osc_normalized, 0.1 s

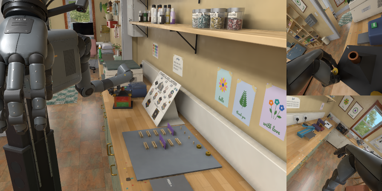R 479 -500 530, -1 0 -100, 50 -87 -1, 96, tips 17 -13 122, 29 106 123, 6 107 125, -18 107 121. L 5 705 120, 0 0 -100, 97 -23 0, 26, tips 16 -26 124, 25 -68 124, 6 -68 125, -13 -40 66. Base. Camera 740 -762 660, -31 89 -32, 94 33 0

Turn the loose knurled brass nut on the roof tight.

[0.000, 0.000, 0.000, 0.000, 0.000, 0.000, -1.00, 0.000, 0.000, 0.000, 0.000, 0.000, 0.000, 0.000, 0.000, 0.000, 0.000, 0.000, 0.000, 0.000, 0.000, 0.000, 0.000, 0.000, 0.000, 0.65, 0.000, -0.008, 0.000, 0.000, 0.009, 0.000, 0.000, 0.008, 0.000, 0.000, 0.000, 0.000, 0.000, 0.000, 0.000]
